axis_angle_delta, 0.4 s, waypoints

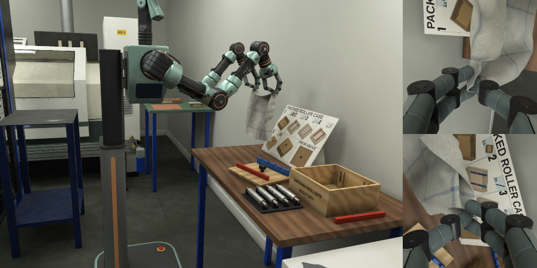R 688 -110 366, 51 11 -85, 83 -30 46, 0, tips 0 -7 145, 12 3 147, -12 1 146. L 687 110 365, 51 -9 -86, -86 -2 -51, 0, tips 0 7 146, 12 -3 148, -12 -1 146. Base. Camera -140 -1494 525, 30 92 -24, 95 -30 3

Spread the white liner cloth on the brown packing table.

right position: 0.0 -1.3 0.0; thumb: 0.0 1.3 -0.6; index: 0.0 -1.1 -0.6; middle: 0.0 -0.8 -0.4
left position: 0.0 1.3 0.0; rotation: 0.42 0.23 -0.88 0.1; thumb: 0.0 -1.5 -0.7; index: 0.0 1.2 -0.5; middle: 0.0 0.9 -0.4
base: 0.0 0.0 0.0
